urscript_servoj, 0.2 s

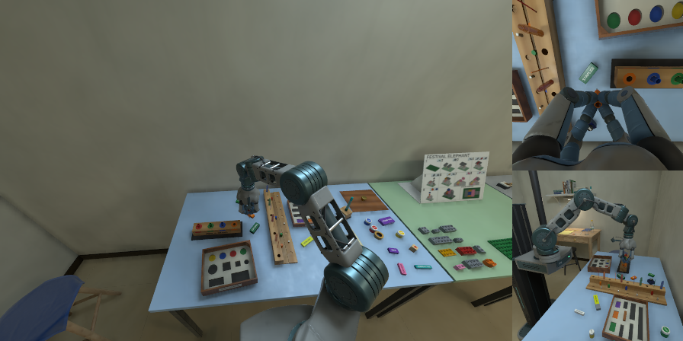R joints 40 -73 43 77 0 60 -12, 581 149 890, 0 0 -100, 70 71 0, 8, tips 0 -13 157, 14 0 157, 0 15 158, -14 0 157. Torso joints 584. Base. Camera 26 156 1570, 79 -6 -61, -8 -100 0
servoj([0.6999, -1.2757, 0.7483, 1.3458, -0.0013, 1.0511, -0.2120])
rq_move(242)
set_thumb([0.000, -0.013, 0.157])
set_index([0.014, 0.000, 0.157])
set_middle([0.000, 0.015, 0.158])
set_ring([-0.014, 0.000, 0.157])
set_torso([0.584])
set_base([0.000, 0.000, 0.0000])

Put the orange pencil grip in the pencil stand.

servoj([0.6199, -1.2818, 0.7788, 1.3127, -0.0064, 1.0516, -0.1222])
rq_move(255)
set_thumb([0.000, -0.005, 0.154])
set_index([0.003, 0.000, 0.151])
set_middle([0.000, 0.002, 0.151])
set_ring([-0.003, 0.000, 0.151])
set_base([0.000, 0.000, -0.0003])
